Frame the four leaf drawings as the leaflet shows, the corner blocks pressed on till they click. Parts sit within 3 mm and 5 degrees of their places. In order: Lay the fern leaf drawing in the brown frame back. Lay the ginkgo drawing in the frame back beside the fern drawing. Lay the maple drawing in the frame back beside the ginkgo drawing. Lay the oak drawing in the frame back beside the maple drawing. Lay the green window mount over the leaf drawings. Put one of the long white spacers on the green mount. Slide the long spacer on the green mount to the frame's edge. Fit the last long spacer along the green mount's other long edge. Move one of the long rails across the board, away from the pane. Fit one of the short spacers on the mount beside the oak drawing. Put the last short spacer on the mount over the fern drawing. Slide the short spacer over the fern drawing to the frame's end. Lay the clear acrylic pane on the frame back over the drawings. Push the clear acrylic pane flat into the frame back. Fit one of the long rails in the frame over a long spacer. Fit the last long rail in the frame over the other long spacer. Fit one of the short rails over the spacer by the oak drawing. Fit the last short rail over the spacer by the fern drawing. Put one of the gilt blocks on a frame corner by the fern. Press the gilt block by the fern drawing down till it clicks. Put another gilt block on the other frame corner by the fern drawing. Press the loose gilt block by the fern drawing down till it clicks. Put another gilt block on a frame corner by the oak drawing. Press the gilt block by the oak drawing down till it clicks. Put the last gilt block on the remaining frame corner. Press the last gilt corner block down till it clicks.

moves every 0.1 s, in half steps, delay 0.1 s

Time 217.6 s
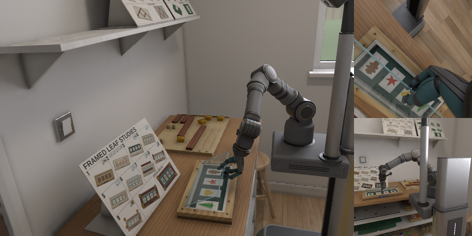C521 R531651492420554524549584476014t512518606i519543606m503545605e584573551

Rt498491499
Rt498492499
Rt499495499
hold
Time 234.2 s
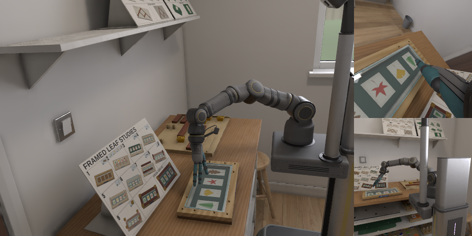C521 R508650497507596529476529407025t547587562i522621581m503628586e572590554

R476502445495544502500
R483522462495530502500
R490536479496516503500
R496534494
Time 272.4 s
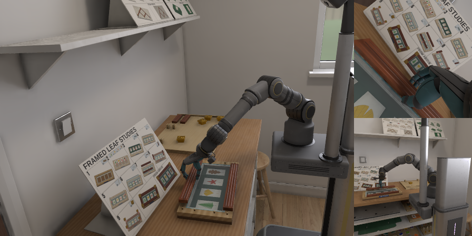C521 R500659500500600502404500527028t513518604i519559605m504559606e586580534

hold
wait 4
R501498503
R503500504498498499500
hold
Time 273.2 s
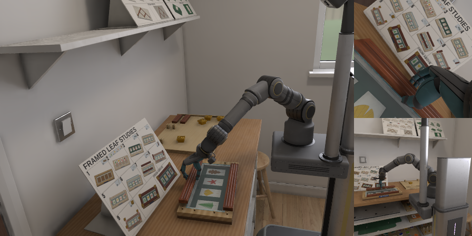C521 R500659500500600502404500527028t513518604i519559605m504559606e586580534

hold
hold
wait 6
R498498504500502500500
hold
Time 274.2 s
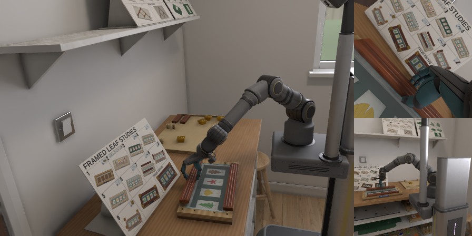C521 R500659500501600501404500526028t513518604i519559605m504559606e586580535

hold
R501500503
R501506503
R501510503
R499514502
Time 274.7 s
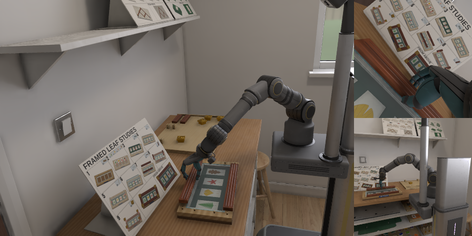C521 R500659500501600501404500527028t513518604i519559605m504559606e586580535

R500512500
R501510503
hold
Rt504527491i498483494m500490497
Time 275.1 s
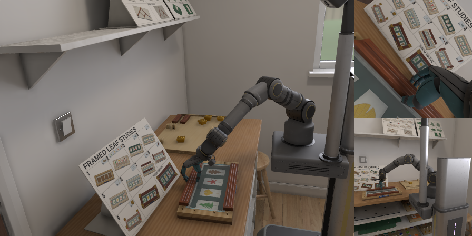C521 R500662500501600501404500527028t513518604i519559605m504559606e585581534

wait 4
Rt502514497i500491498m500495499
Rt499500500i500500501m500499500
Rt500499500i500501500m500501500
Rt500499500i500501500m500502500
Rt500499499i500502499m500502499
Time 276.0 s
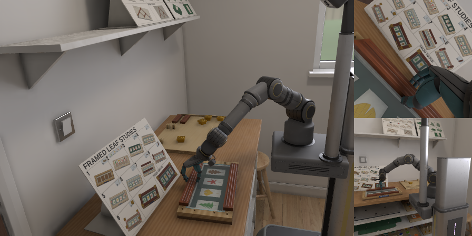C521 R500662500501600501404500527032t513516605i518560606m503560606e585581534

Rt500498500i500503500m500503500
Rt500494500i500506500m500506500
Rt500496500m500505500
Rt500498500
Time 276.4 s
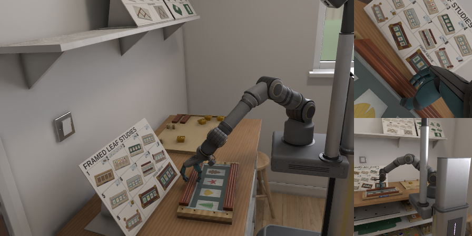C521 R500662500501600501404500527040t513512605i518565605m503565606e585581534

hold
R501486503t500501500
R499460506
R495448531
R491454570
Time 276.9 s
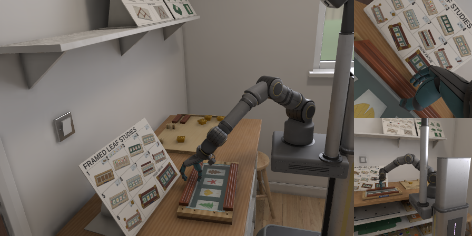C521 R500660500501600501404500527043t513512604i518567605m503567605e586580534

R488470606500502500500
R485482625499502502500
R484488633501502503500
R483490635501502503500
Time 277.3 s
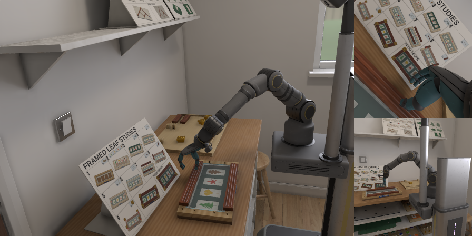C521 R498654514500600501404500528042t513512604i518567605m503567605e588574542

R484492636
R484492636
R484494636501502503500
R484492636
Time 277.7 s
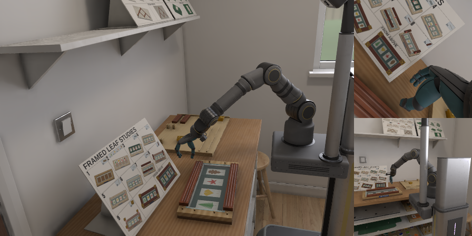C521 R495652536499600502404499529042t513512604i518567605m503567605e588569551

R484494636501502503500
R484494636
R484496636499502502500
R484498636499504502500
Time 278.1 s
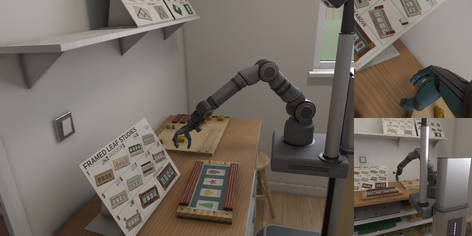C521 R492651559498600502404497529042t513512604i518567605m503567605e588568560

R484500636
R483500635501502503500
R484502636501502503500
R484502636
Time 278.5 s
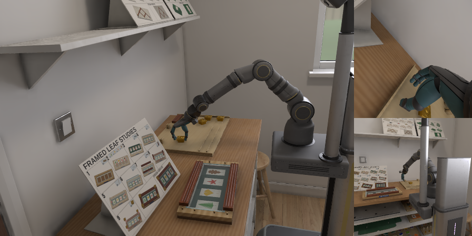C521 R489651581497600502405497531042t513512604i518567605m503567605e587570571

R484502636501502503500
R484504636
R484504636500502504500
R484506636
